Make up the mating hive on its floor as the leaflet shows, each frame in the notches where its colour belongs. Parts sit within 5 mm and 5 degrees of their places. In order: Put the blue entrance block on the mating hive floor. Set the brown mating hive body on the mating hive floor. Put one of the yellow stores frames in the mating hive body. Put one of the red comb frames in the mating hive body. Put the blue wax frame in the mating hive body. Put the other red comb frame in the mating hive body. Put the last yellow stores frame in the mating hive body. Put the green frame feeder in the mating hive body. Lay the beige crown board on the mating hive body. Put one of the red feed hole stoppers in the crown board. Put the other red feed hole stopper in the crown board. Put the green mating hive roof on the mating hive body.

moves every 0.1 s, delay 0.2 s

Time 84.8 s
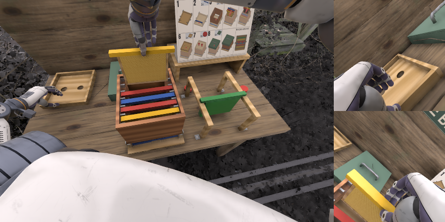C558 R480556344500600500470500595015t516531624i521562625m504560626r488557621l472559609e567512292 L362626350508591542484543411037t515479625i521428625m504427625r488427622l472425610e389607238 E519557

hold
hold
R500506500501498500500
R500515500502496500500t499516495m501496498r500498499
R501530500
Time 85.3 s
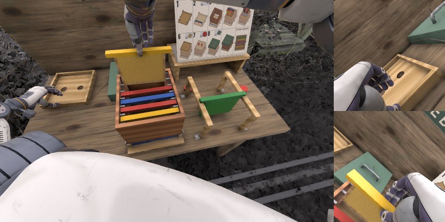C558 R479557344500600500469500595015t516531624i521562625m504560626r488557621l472559609e566512292 L362625350508591542484543411037t515479625i521428625m504427625r488427622l472425610e389607238 E519557

R501543500
R501551500e504530511
R500553500e504539513
R500548500e503545513
R500541499e502541510
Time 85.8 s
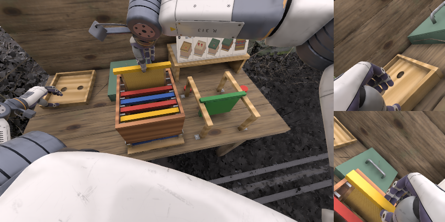C558 R480577344500600501466499594015t515531624i521562625m505560625r488558621l472559609e569524296 L362625349508591542484542411037t515479625i521428625m504427625r488427622l472425610e389607237 E519557

R500529499e503533506
R500520499e501527504
R500514500e502519502
R500513500t499512496i500493498m500497499r500499500e501512501
R500507501t500504499i500498500m500499500e498505501
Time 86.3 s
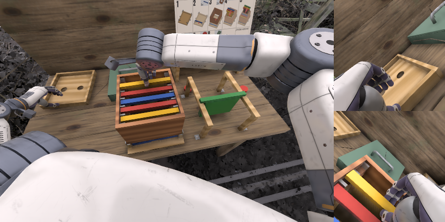C558 R480592344500600501466499594015t515531624i521562625m505560625r488558621l472559609e569540300 L362626349508591542484542411037t515479625i521428625m504427625r488427622l472425610e389607237 E519557

R499502501t500499500i500501500m500501500r500501500l500501500
Rt500497500i500503500m500503500r500503500l500504500
Rt500497500i500504500m500504500r500504500l500504500
Rm500503500
Ri500501500
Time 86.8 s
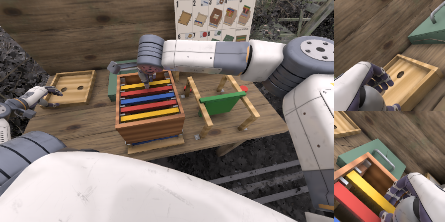C558 R479594345500600502466498594021t515528624i521565625m504563626r487561622l472562609e569542300 L362626350507591542484543411037t515479625i521428625m504427625r488427622l472425610e389607238 E519557

hold
R500494500
R500484500
R510476499t500501500m500502500r500505500l500506500
R529475497
R547480495t500498500i500503500m500504500r500506500l500507500
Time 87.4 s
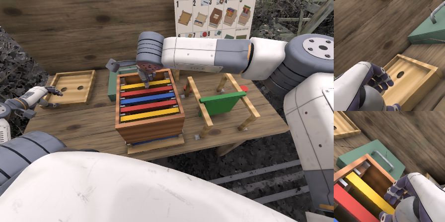C558 R479591345500600502466498594024t515527624i521566625m504565626r487562622l472563609e570539299 L362626349508591542484542411037t515479625i521428625m504427625r488427622l472425610e389607237 E519557

R558490493501500500500r500504500
R560498493501500501500l500503500
R560503493501500500500
R560504493501500500500
R561505493501501500500
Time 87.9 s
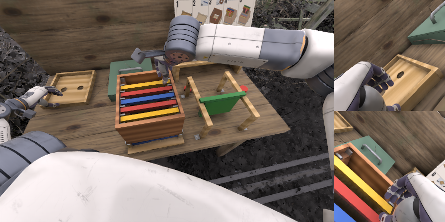C558 R504584342499600503467497594029t515525624i521569625m504569626r487570622l472571609e595537291 L362626350508590542484543411037t515479625i521428625m504427625r488427622l472425610e388607238 E519557

R561504493
R561505493
R560505493501500501500
R560505493502501501500
R560507493
